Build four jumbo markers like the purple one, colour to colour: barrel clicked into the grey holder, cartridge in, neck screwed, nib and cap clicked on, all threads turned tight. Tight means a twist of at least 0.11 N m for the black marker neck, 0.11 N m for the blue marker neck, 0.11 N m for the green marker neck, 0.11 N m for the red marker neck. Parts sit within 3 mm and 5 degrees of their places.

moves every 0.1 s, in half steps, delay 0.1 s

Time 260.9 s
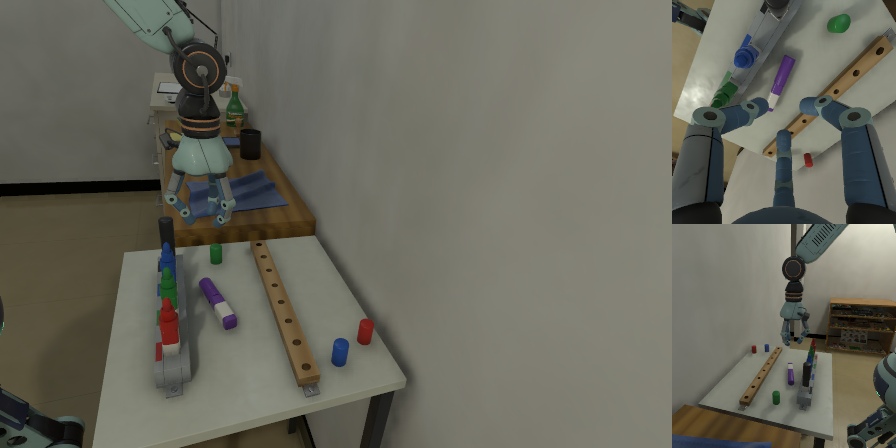C527 R453583404500600502586499551038t500473646i524514647m477513646e392462376

R601536450497470497500
R601538450499470499500
R598540450499470499500
R598542450497468497500
R598544450497468497500
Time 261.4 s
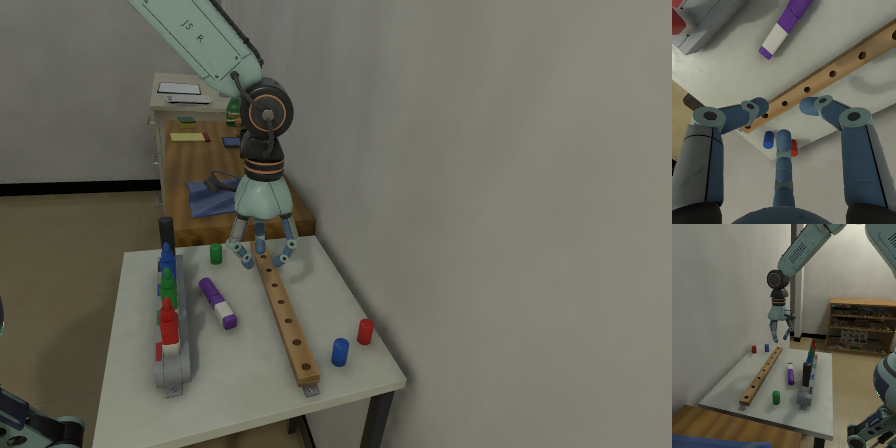C527 R480593390500600501567499574038t500473646i524514647m477513646e412474374

R597546451499468499500
R597548451499470499500
R595550453499470499500
R583550460499472499500
R567546467498476496500
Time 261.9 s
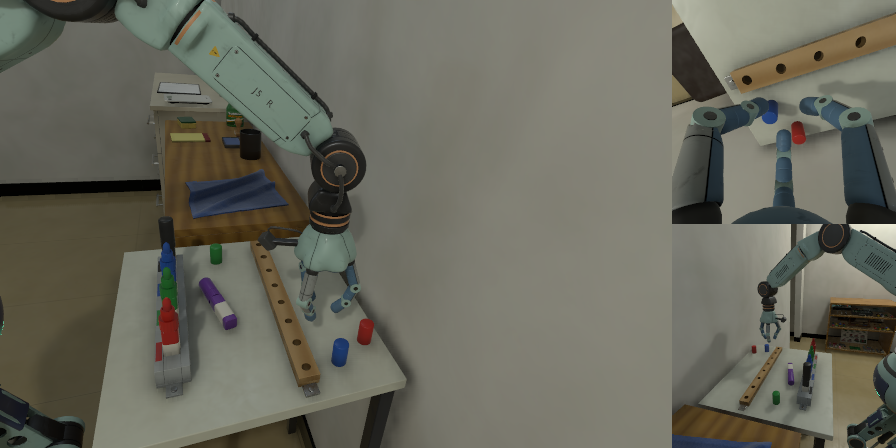C527 R506605376499600501543500590038t500473646i524514647m477513646e432494369

R545538479498484496500
R524530490499490499500
R510518496
hold
hold
